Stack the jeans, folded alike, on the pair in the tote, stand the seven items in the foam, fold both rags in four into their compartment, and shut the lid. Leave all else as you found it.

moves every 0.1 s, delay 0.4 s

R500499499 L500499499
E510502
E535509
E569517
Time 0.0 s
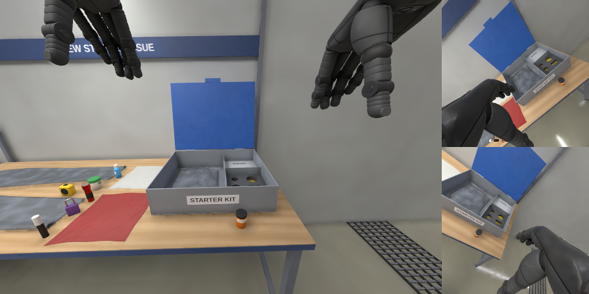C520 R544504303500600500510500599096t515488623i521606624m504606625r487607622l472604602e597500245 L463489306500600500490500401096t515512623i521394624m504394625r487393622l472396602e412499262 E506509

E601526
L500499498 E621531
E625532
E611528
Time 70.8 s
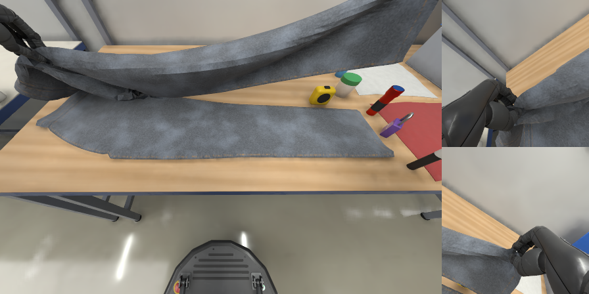C557 R592512349502597523509477597000t519548621i521561626m505554624r487551622l473553609e620519260 L390544346498598519511519402000t517455621i520439625m504443625r487446622l473445609e371533244 E500538

hold
hold
hold
hold
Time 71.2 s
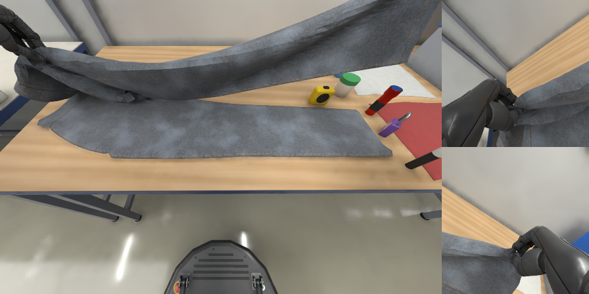C557 R592511349502597524509476597000t519548621i521561626m505554624r487551622l473553609e620519260 L390544346498598519511519402000t517455621i520439625m504443625r487446622l473445609e371534244 E500538

L500499499
hold
hold
hold
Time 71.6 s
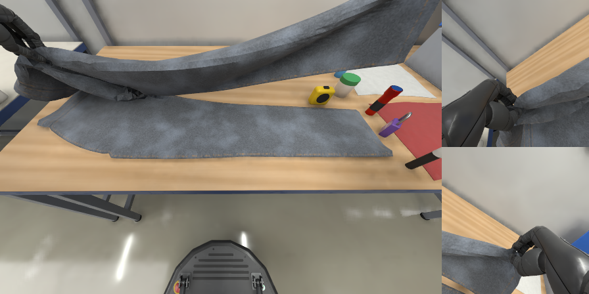C557 R592511349502597524509476597000t519548621i521561626m505554624r487551622l473553609e620519260 L390544346498598519511519402000t517455621i520439625m504443625r487446622l473445609e371534244 E500538

hold
hold
hold
hold
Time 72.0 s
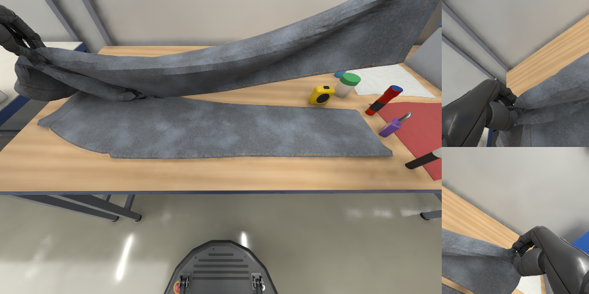C557 R592511349502597524509476597000t519548621i521561626m505554624r487551622l473553609e620519260 L390544346498598519511519402000t517455621i520439625m504443625r487446622l473445609e370534244 E500538

R500499499
R500501498
R499504497 L500499498
R498508496501499500500 L501500497501501500500
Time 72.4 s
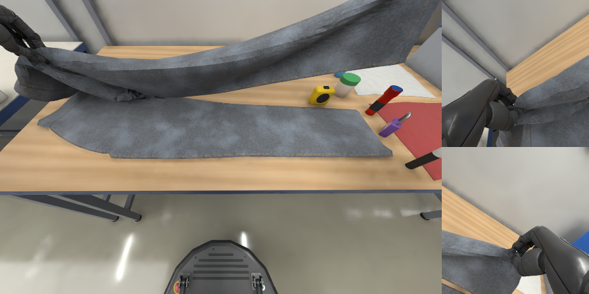C557 R592511349502597524509476597000t519548621i521561626m505554624r487551622l473553609e620519260 L390544346498598519511519402000t517455621i520439625m504443625r487446622l473445609e370534244 E500538

R497511496 L501501497501502500500
R497514495501499500500 L500502496501502500500
R497516495501499500500 L500503496502502500500
R497517495501498500500 L501503496502502501500
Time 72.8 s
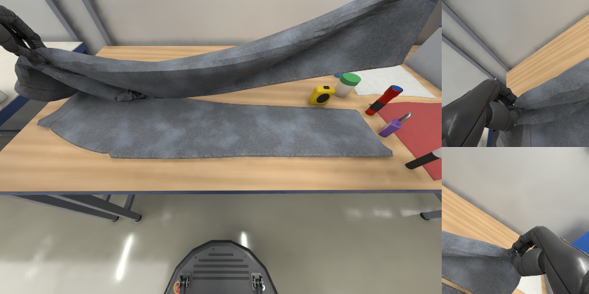C557 R592513349502597524509476597000t519548621i521561626m505554624r487551622l473553609e621520260 L390544346498598519511520402000t517455621i520439625m504443625r487446622l473445609e370534244 E500538

R497516494 L501503496501502501500
R497517494501499500500 L501503495501502500500
R498517494501499500500 L500504495502502500500
R499517494501498500500 L500504495502502500500
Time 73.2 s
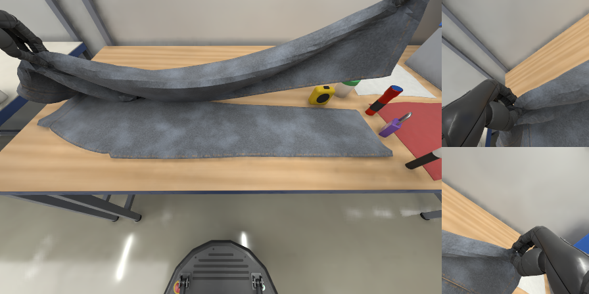C557 R590519347502597525507474596000t519548621i521561626m505554624r487551622l473553609e624524258 L390546345499598521508521403000t517455621i520439625m504443625r487446622l473445609e369535242 E500538

R499516494 L500505495501502500500
R499517493501499500500 L501505495501503500500
R500517493501499500500 L501505495501503500500
R501517493501499500500 L500505495501503500500
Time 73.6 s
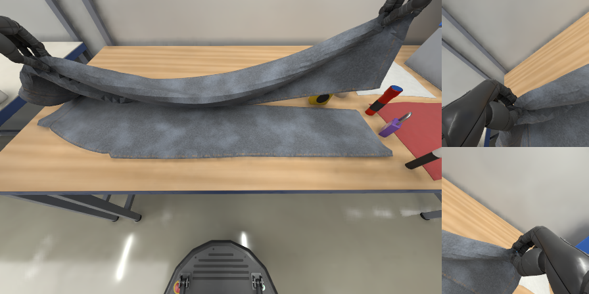C557 R589527346502596527505473596000t519548621i521561626m505554624r487551622l473553609e627528255 L390548343499597523505523403000t517455621i520438625m504443625r487446622l473445609e368537240 E500538

R501517494501499501500e507506489 L500505495501502500500
R501517494501499500500 L501506495501502500500
R502517493501499500500 L501506494501502500500
R502517493501499500500 L501506494501503500500
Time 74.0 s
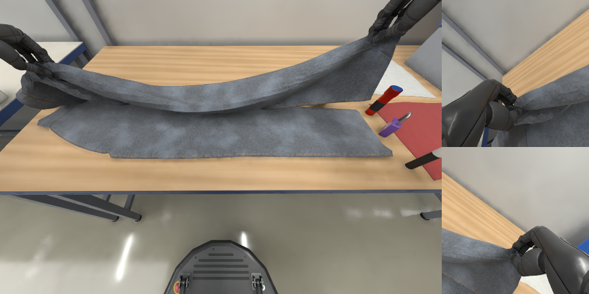C557 R589534343501596528503472596000t519548621i521561626m505554624r487551622l473553609e630532252 L391551342500597525501525403000t517455621i520438625m504443625r487446622l473445609e367539237 E500538

R502517492501499500500 L500506494502503500500m501513494
R502516492501499500500 L500506494502503500500
R503516491501499500500 L500507494501502500500
R503515491501498500500 L501507494501502500500
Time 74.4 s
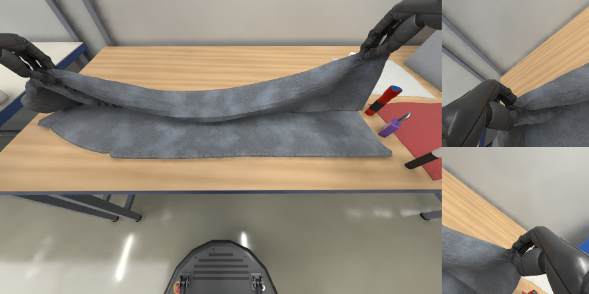C557 R589542341501596529502471596000t519548621i521561626m505554624r487551622l473553609e632535247 L391554340501597526498526403000t517455621i520438625m504443625r487446622l473445609e367540234 E500538

R504515491 L501507494501503500500i499529487
R504514490 L501507494
R505514489500499501500 L500508495501502500500
R506513488501498500500 L500508495501502500500t504462474r500501499
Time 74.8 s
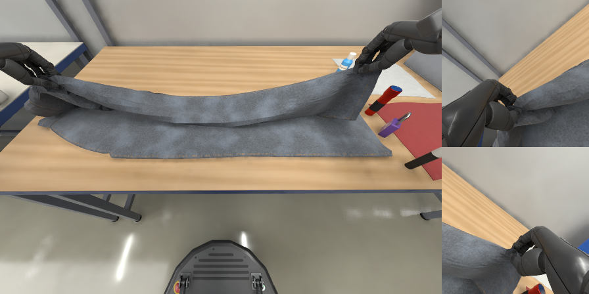C557 R590549338501595531501469595000t519548621i521561626m505554624r487551622l473553609e635539242 L391558338502596528495528404000t518455621i520438625m504443625r487447622l473445609e366542231 E500538

R507514488501498500500 L501508494501503500500
R507514488 L501508494m501513494l500501500
R507513488500499500500 L500508494501502500500i497530486
R507513487500498500500 L501508495501503500500
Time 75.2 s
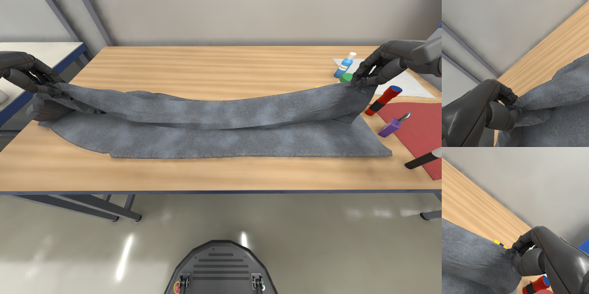C557 R591555335500595531499469595000t519548621i521561626m505554624r487551622l473553609e637542237 L391561337502596529491529405000t519455621i522438626m504444625r487447622l473445609e365544228 E500538

R507513487 L501508494t504462474r500501500
R507513487501499500500 L501508494501502499500
R506512487501499500500 L500508494501502499500i497531486
R506512486 L500508495501502500500
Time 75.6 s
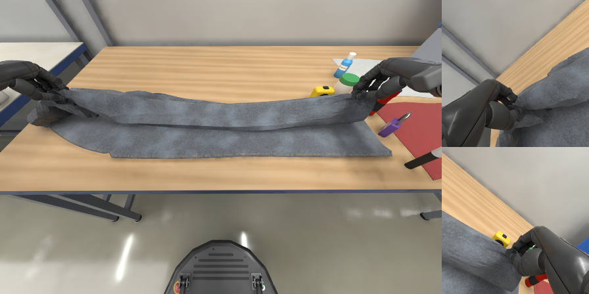C557 R594561330499595532497468595000t519548621i521562626m505554624r487551622l473553609e638544229 L391565335503595530488530405000t519454621i522438626m503445625r487448621l473446609e365545225 E500538

R505512486500499500500 L501508495501502500500
R506512486501499500500 L501508494501503500500
R506511486 L501508494501502500500
R506511486500499500500 L500508494501502500500
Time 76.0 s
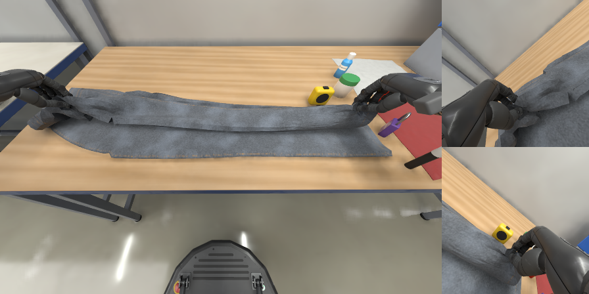C557 R596567325499594533495467594000t519548621i521562626m505554624r487551622l473553609e639546222 L391569333505595531486531406000t519453621i522437626m503446624r487449621l473446609e364546222 E500538

R505511486500498500500 L500508495501502500500
R505510487 L500507495501502500500
R504508488e499504486 L501506495
R503505491e499504490 L501504496501501500500
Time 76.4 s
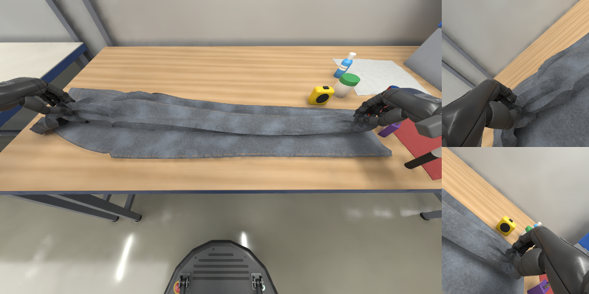C557 R599572320498594534494466594000t519548621i521562627m505554624r487551622l473553609e640547214 L392573331506594532483533407000t519453622i521437626m503446624r487449621l473446609e364547219 E500538

R503503494
L500500499
R501500498
hold
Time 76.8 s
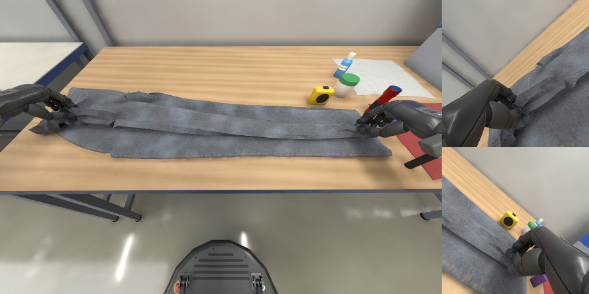C557 R600576315498594534493466594000t519548621i521562627m505554624r487551622l473553609e639548207 L392576329507594533481534408000t519453621i521437626m503446624r487449621l473446609e364548217 E500538

hold
Rt502531479i498472487m500491495r500502500l499501500 L500499499t503467478i499529487m502509495r500498501l499499500
R501500499t499511493i499486494m500501498r500510501l499507500 Lt499487492i499515494m501499498r500491501l499492501
R501500498t497484502i499503498m499513500r500514500l499517500 L500500498499500500500t497514501i500498498m501487500r501488500l499486500
Rt496474503i499509499m500517501r500518500l500517500 Lt496525503i501492499m500484501r501484500l500484500
R500499498500499501500t496472504i499511500m500517502 Lt495528504i501490500m500484502r500490500l500491499
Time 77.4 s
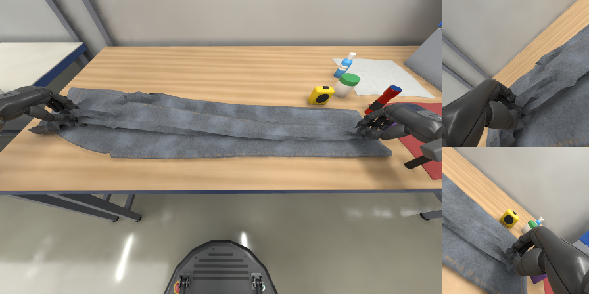C557 R600577314498594534493466594000t519548621i521562627m505554624r487551622l473553609e639549205 L392577329507594533480534408000t519453621i521437626m503446624r487449621l473446609e364548216 E500538

R500499498499499501500m500508501l501506500 Lt497520502m500492501r500491500l501493499
R500500498t499495500i500503500m500502500 L500499498499501500500t499507500i500498500m500498500
Rt500501500m500499500 Lt500499500l500497500
Ri501499500 L500499499499500500500m500501500
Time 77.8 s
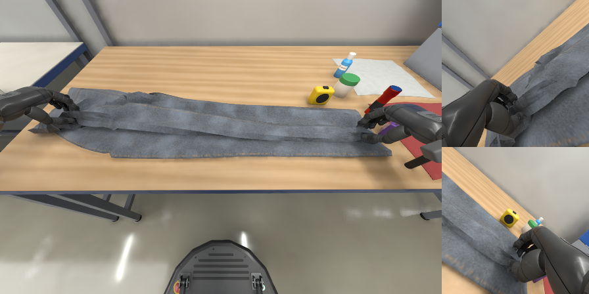C557 R601577314498594534493466594021t516531623i521567625m504567625r487567622l472570610e639549205 L392577329507594533480533408021t516469623i521433625m504432625r488434622l472431610e364548216 E500538

R500499498499500500500 L501500499
Lt500498500
R500500499 L500500498t500499500
R500500499 L500499498499500500500
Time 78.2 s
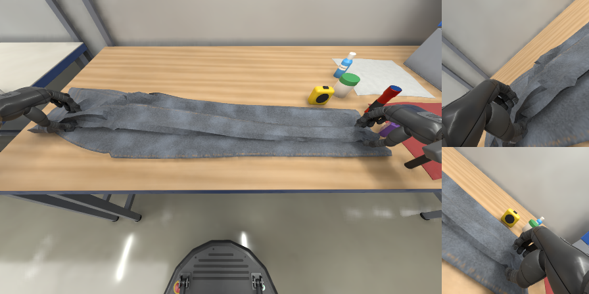C557 R601578313497594533492467594036t515521624i521572625m504572625r487571622l473573610e639549204 L392577329507595532479532408037t515480624i521428625m504428625r488428622l473427609e364548216 E500538

R500500498 L500499498
hold
hold
hold
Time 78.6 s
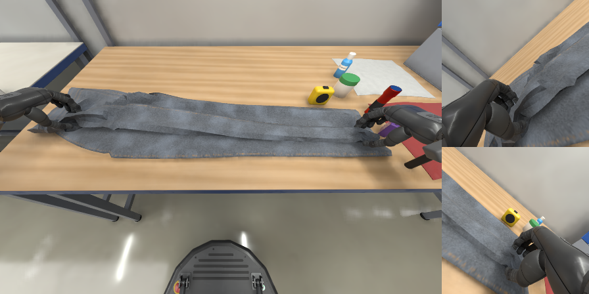C557 R600578313497595532492468594035t515522624i521571625m504572625r487571622l473573610e639549205 L392577328507595531480532407035t515478624i521429625m504428625r488428622l472426609e364548216 E500538

R500499498498500500500t500497500i500503500m500503500r500503500l500504500 L500499497499500500500t500503500i500497500m500497500r500497500l500497500
R500499496497500500500 L500500495498500500500
R499500494496500499500 L500500492497499501500
R499500491496500499500t500499500 L499500490496499501500
R499500490494501499500 L499500487494499501500
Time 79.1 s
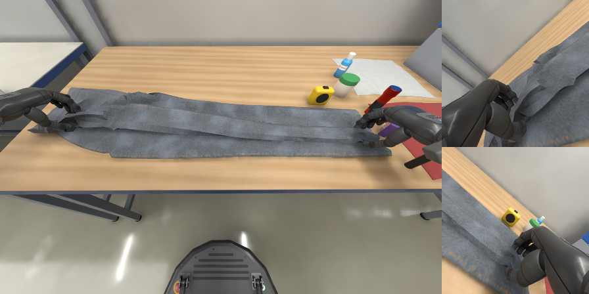C557 R600578313497595532492468594035t515522624i521571625m504572625r487571622l473573610e639549204 L392577328507595530480531407035t515478624i521429625m504428625r488428622l472426609e364548216 E500538

R499501489493501500500 L499500485493499502500
R498500489493501499500 L500500485493499502500
R499500488493501499500 L499500485494499502500
R499499488493501499500 L499500485494498501500
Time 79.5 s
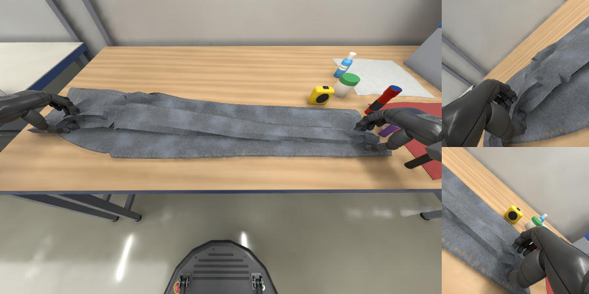C557 R600578310498597526492474596040t515519624i521574625m504575625r487574622l473577610e639548204 L391578325506597525480526405040t515481624i521425625m504425625r488425622l472423609e364548215 E500538

R499499488494501500500 L499499485494498501500
R499499488495501500500 L499498484495499501500
R499499487496501500500 L498498482496499501500e500504491
R498498486496501500500 L498498482496499500500e500505490
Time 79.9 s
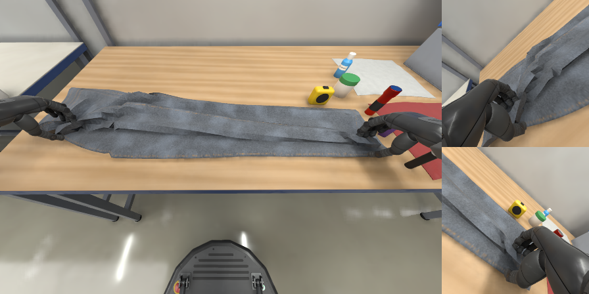C557 R600579305499599516494484599040t515519624i521575626m504575625r487574622l473577610e639548205 L391579319503599516481517403041t515481624i521425625m504425625r488425622l472423609e364548213 E500538

R498497486496501500500 L499498482496499500500e501505491
R499497487496501500500 L499497483496499501500
R499497488496501500500 L499498484495499501500
R499496490496501499500 L499498486495499501500
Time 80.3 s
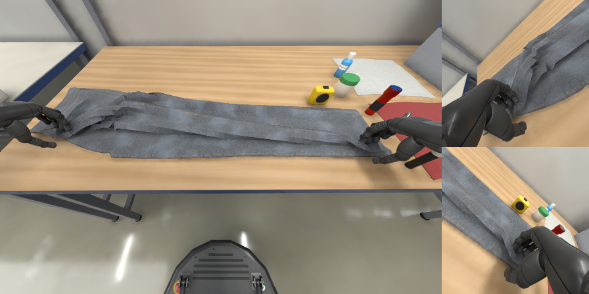C557 R599579300499600509495491599040t515519624i521575626m504575625r487574622l473577610e639548204 L390578312501600510483510402041t515481624i521425625m504425625r488425622l472423609e364549210 E500538

R499496492496501500500 L499497488496499500500
R499496494497500500500 L500497491497499500500
R499495496498501500500 L500495493
R499493497 L501493495
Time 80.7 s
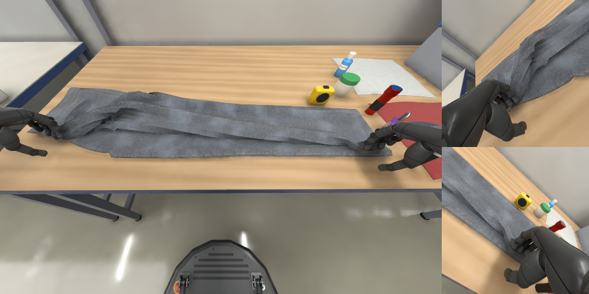C557 R599578295500600504497496600040t515519624i521575626m504575625r487574622l473577610e638548202 L390578305501600503485504401041t515481624i521425625m504425625r488425622l472423609e365550207 E500538

R498491498 L501491495500499500500
R498488498 L501489495500498500500
R497486498500501500500 L501487495
R497484498 L501485496500499500500
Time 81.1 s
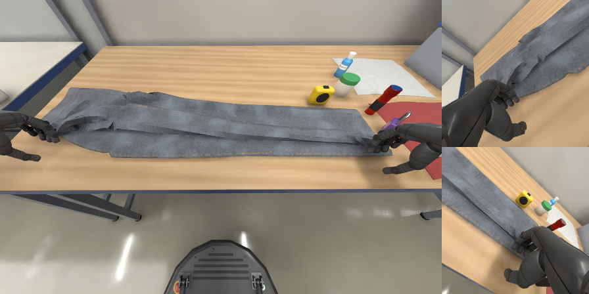C557 R598576293500600500498500600040t515519624i521575625m504575625r487574622l473577610e639548203 L389576301500600500486500401041t515481624i521425625m504425625r488425622l472423609e365550206 E500538

R497483499 L501484497500499500500
R496481499500501500500 L501482497
R496480499 L502481498500499500500
R496481500 L502482498
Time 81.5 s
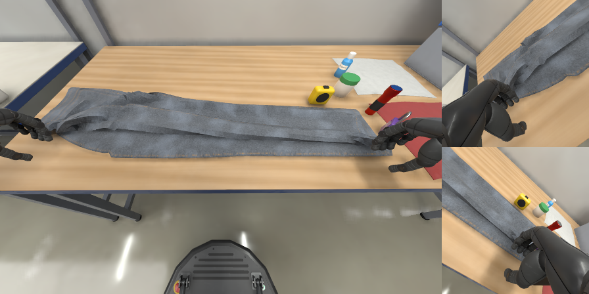C557 R597571292500600500499500600040t515519624i521575625m504575625r487574622l473577610e639548205 L390572299500600500488500401041t515481624i521425625m504425625r488425622l472423609e365550205 E500538

R497484500 L501485498500499500500
R498488500500501500500 L501488499500499500500
R499491499 L501491500
hold
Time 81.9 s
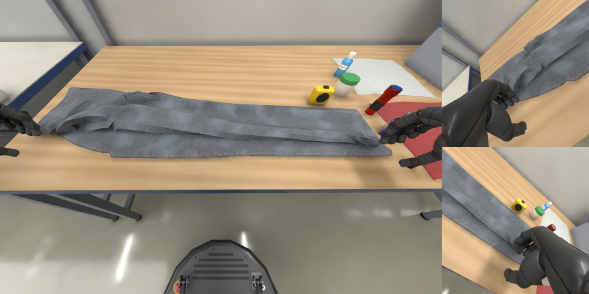C557 R595564292500600500500500600040t515519624i521575625m504575625r487574622l473577610e639547209 L390565299500600500489500401041t515481624i521425625m504425625r488425622l472423609e365550207 E500538

hold
hold
hold
hold
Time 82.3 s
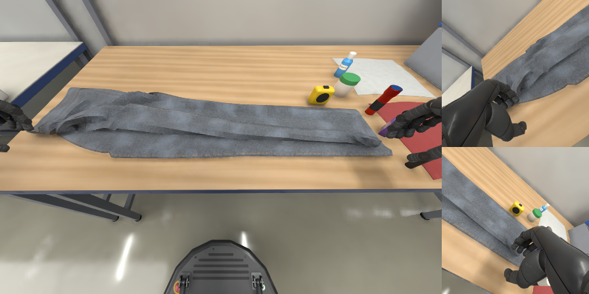C557 R595559292500600500501500600040t515519624i521575625m504575625r487574622l473577610e640546213 L391561298500600500490500401041t515481624i521425625m504425625r488425622l472423609e364549209 E500538

R500500500 L500500499
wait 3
R497499502499500500500 L503499503499499500500
R493499505 L507499507
R489499508498500500500 L512499512498499501500
R486499511498500500500 L516499516498499501500
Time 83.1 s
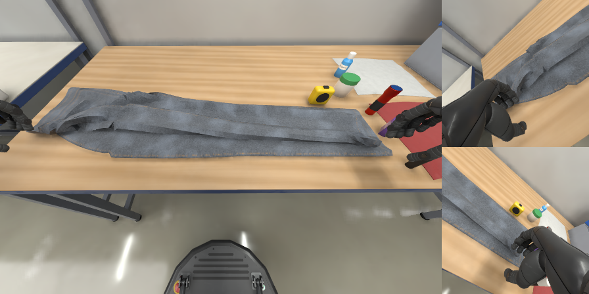C557 R595560292500600500501500600040t515519624i521575625m504575625r487574622l473577610e640546213 L391561298500600500490500400041t515481624i521425625m504425625r488425622l472423609e364549209 E500538

R483500513497500500500 L519499519498499500500
R481500515497500500500 L521499521497498500500
R479499515497500500500e496490533 L522499521497498500500
R479499515497500500500e495490530 L523499521497498500500
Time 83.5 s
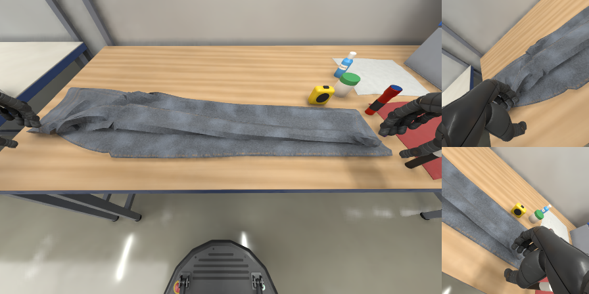C557 R591560294500600498501502600040t515519624i521575625m504575625r487574622l473577610e640545217 L394561302500600498491498400041t515481624i521425625m504425625r488425622l472423609e364548213 E500538

R479499515498500500500 L523498521497499500500
R479501514497500500500 L523499521497499500500e506488533
R479500515497500500500 L522498521497498501500
R479500514497500500500 L522498520498498501500
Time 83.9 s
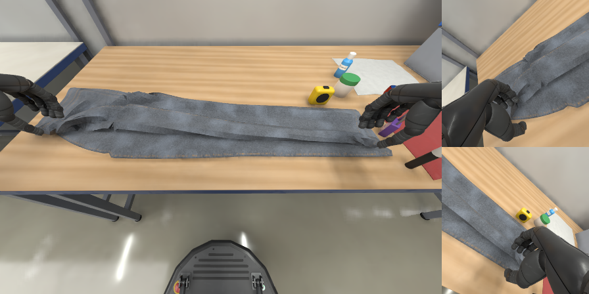C557 R583560300500600493501507600040t515519624i521575625m504575625r487574622l473577610e638543230 L402561310500600494494494400041t515481624i521425625m504425625r488425622l472423609e365544226 E500538

R478500514497500501500 L523499519497498500500
R478500514497500501500 L523499520497498500500
R478500514497500500500 L523499520497499500500
R479500514498500500500 L522499520497499500500
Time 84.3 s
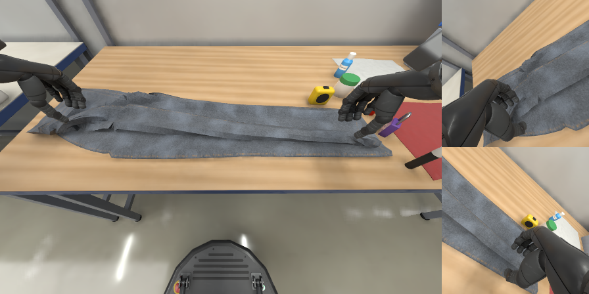C557 R575560307500599489501511599040t515519624i521575625m504575625r487574622l473577610e635539243 L412561319499599489496489401041t515481624i521425625m504425625r488425622l472423609e368539239 E500538

R478500514497500500500 L523499519497499500500
R477501514496501500500e482492526 L524499520497499500500e520491529
R475503515495501500500 L525502521496501500500e522490530
R474504517495501500500 L527504523495502500500
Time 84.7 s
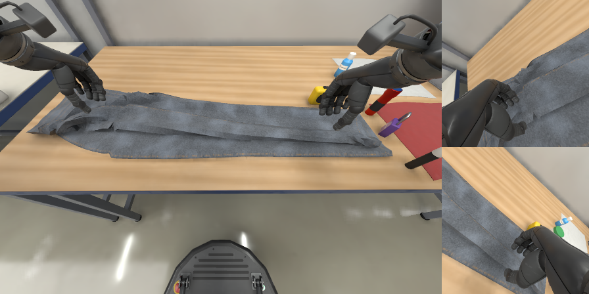C557 R566561312500599484501516599040t515519624i521575625m504575625r487574622l473577610e629537254 L421561327500599484498484401041t515481624i521425625m504425625r488425622l472423609e373536251 E500538

R473507518495501500500 L528507523494503501500
R472509517495501501500 L528509523494502501500
R475512514494501501500 L525511520495502500500
R479513512494501500500 L521513516495502500500
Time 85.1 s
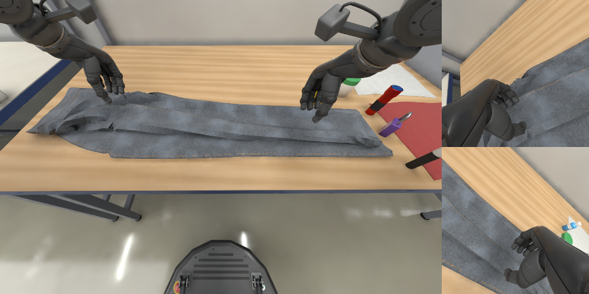C557 R556562318500598478501522598040t515519624i521575625m504575625r487574622l473577610e622534265 L431562336499598478498478402041t515481624i521425625m504425625r488425622l472423609e381532262 E500538

R486514508496501500500 L514515510496502500500
R492516504497501500500 L508517505496502500500
R497519501 L504518501
R499520499e501507500 L502519500
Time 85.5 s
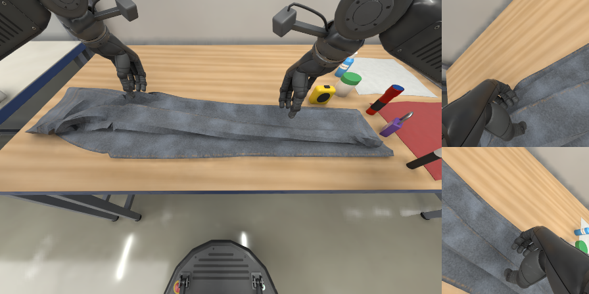C557 R546565324499596471503529596040t515519624i521575625m504575625r487574622l473577610e612534275 L441565344498596471495471404041t515481624i521425625m504425625r488425622l472423609e392531275 E500538

R500518498 L501517499
R500511499 L500512499
R500506499 L500506499
hold
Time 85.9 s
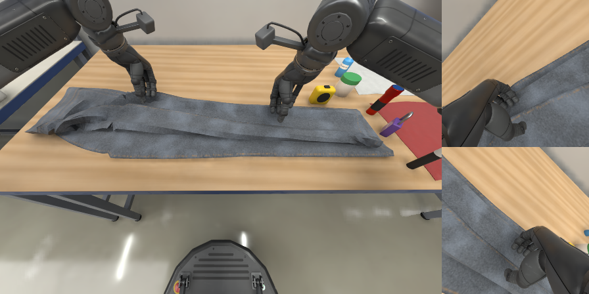C557 R542572327499594466504534594040t515519624i521575625m504575625r487574622l473577610e608537279 L445572346497594465493465406041t515481624i521425625m504425625r488425622l472423609e396533279 E500538

L500499499
hold
hold
hold
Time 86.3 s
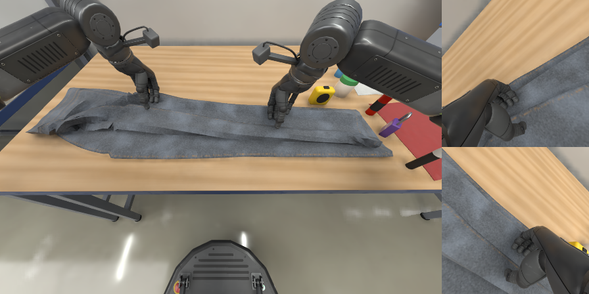C557 R542578327499594466504534594040t515519624i521575625m504575625r487574622l473577610e608539279 L445578347497594466493466406041t515481624i521425625m504425625r488425622l472423609e395536279 E500538

hold
hold
R500498499
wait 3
R500499498 L500499497
R500499496 L500499495
R500499494 L500499492
R500499492 L500498489
R501499491 L500498487
R501499490 L500498486e494496494
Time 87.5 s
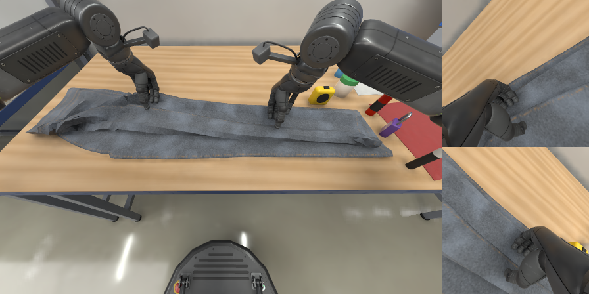C557 R542578327499594466504534594040t515519624i521575625m504575625r487574622l473577610e608539279 L445578347497594466493466406041t515481624i521425625m504425625r488425622l472423609e395536279 E500538

R500499490 L500499485e493496493
R500499490 L499499485e493500494
R500500489 L500499485e494502495
R500499490 L500499486
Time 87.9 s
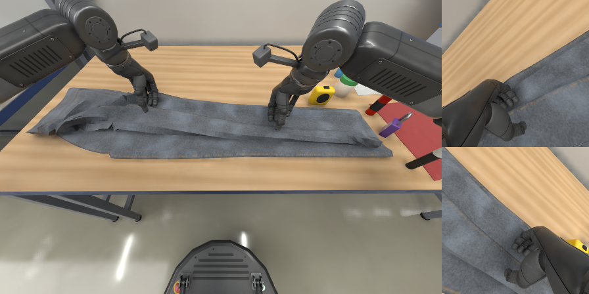C557 R542578324499594466504534594040t515519624i521575625m504575625r487574622l473577610e609539278 L445578343497594466493466406041t515481624i521425625m504425625r488425622l472423609e393536277 E500538

R500498490 L500498485
R501499490 L499499485
R500500489 L500499486
R500500489 L500499486
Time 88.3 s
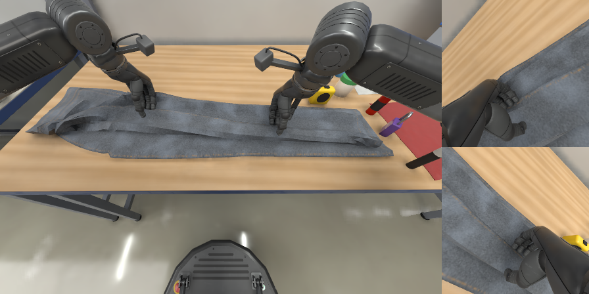C557 R542578320499594466504534594040t515519624i521575625m504575625r487574622l473577610e611539277 L444578337497594466493466406041t515481624i521425625m504425625r488425622l472423609e390535274 E500538

R500499490 L500499485
R500499490 L500499485
R500499490 L500499485
R501499490 L499499486
